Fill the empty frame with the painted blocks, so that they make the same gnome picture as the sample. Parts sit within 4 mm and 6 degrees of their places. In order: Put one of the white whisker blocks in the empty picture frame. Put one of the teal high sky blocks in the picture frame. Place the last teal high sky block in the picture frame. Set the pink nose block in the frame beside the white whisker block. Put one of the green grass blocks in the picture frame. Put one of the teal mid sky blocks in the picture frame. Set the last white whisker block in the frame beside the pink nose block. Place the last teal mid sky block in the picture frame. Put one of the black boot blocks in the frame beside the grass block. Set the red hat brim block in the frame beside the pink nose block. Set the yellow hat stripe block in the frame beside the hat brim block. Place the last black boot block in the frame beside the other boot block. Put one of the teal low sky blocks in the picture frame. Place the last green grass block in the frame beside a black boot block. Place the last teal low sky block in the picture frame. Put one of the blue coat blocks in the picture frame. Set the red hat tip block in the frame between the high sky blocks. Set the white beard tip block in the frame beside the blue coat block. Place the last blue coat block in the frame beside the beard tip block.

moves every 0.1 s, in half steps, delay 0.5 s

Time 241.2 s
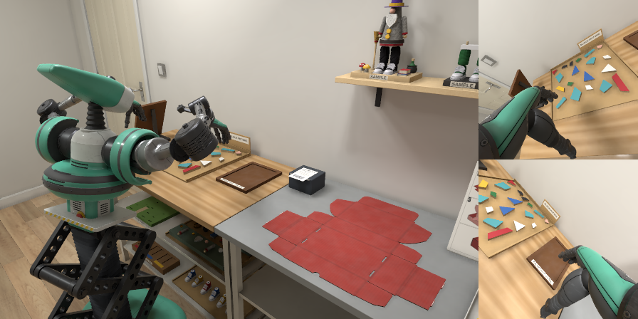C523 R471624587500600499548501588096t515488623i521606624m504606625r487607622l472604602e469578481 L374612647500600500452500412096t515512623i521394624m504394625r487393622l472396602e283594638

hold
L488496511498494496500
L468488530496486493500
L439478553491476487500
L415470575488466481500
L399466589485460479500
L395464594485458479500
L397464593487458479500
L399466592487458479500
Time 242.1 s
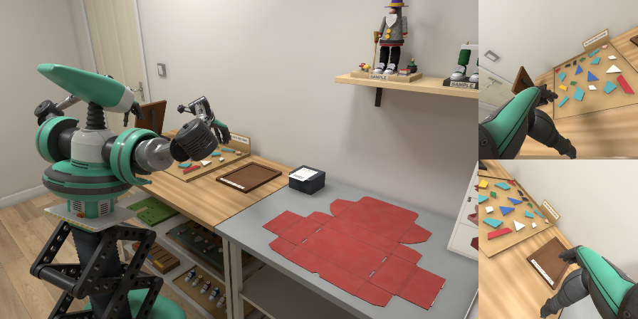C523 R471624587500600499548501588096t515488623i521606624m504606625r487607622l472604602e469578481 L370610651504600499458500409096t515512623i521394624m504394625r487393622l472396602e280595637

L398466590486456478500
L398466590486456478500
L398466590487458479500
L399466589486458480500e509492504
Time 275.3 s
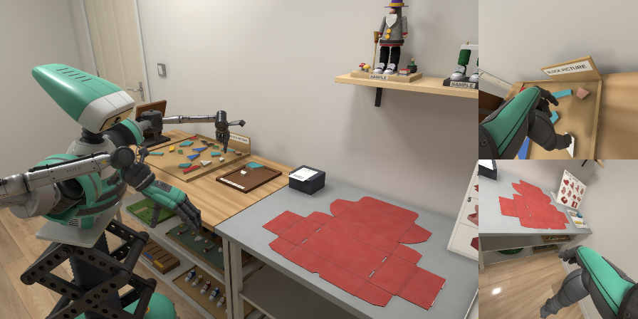C523 R455624444499600500600501495096t515488623i521606624m504606625r487607622l472604602e358578400 L476660682497600502502502400043t515493624i515413625m507456574r490460566l478461559e394612647

L399506589506444490500
L399508587507444492500
L400510586510446493500
L406510584511450495500
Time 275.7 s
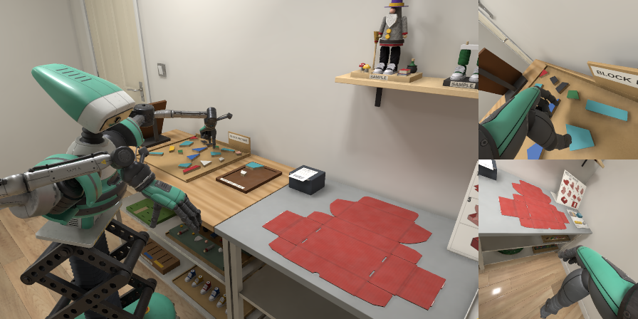C523 R455623444499600500600501495096t515488623i521606624m504606625r487607622l472604602e358578400 L454661703506600505546501411043t515493624i515413625m507456574r490460566l478461559e383603649

L410512579509452495500
L430512560507464496500
L453510540505476497500
L479506520504488500500
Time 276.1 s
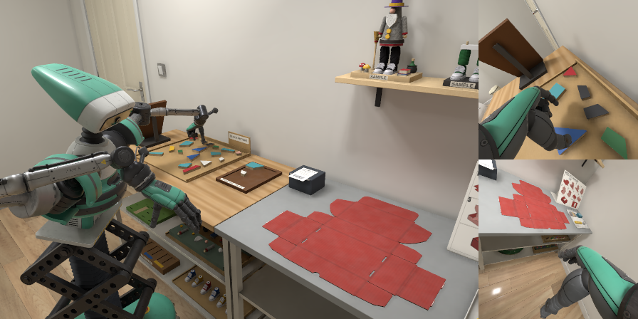C523 R455624444499600500600501495096t515488623i521606624m504606625r487607622l472604602e358578400 L434662722509599512577500436043t515493624i515413625m507456574r490460566l478461559e381603649

L492502506
hold
hold
hold
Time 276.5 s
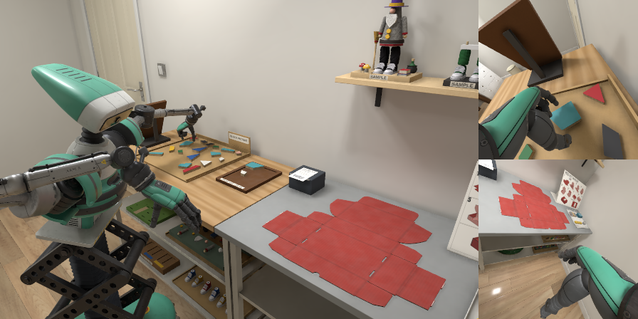C523 R455623444499600500600501495096t515488623i521606624m504606625r487607622l472604602e358578400 L419665735509598518591500458043t515493624i515413625m507456574r490460566l478461559e385607649

hold
hold
L502498499
hold
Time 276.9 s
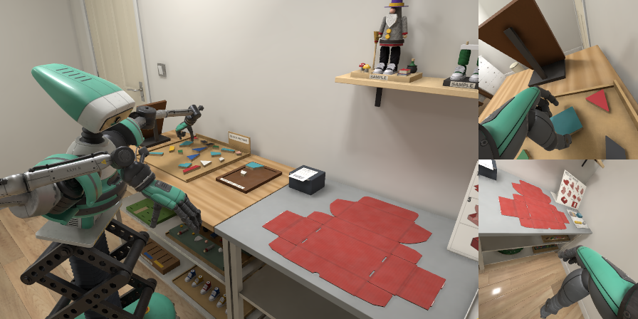C523 R455623444499600500600501495096t515488623i521606624m504606625r487607622l472604602e358578400 L418665736508598520592501460043t515493624i515413625m507456574r490460566l478461559e386607648

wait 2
L502514499499500498500
L502528499499498498500
L502532499
L501524502
L500514500
L499508498
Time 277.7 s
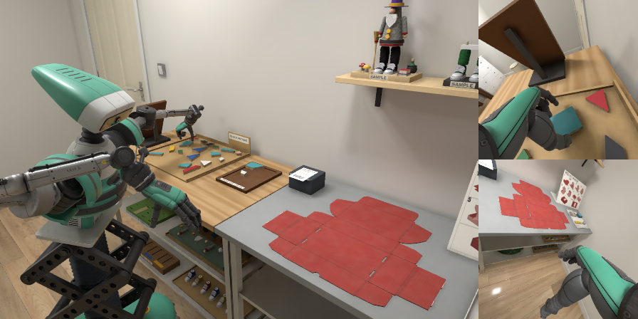C523 R455623444499600500600501495096t515488623i521606624m504606625r487607622l472604602e358578400 L418665736508598520592501460043t515493624i515413625m507456574r490460566l478461559e386607648

hold
hold
hold
hold
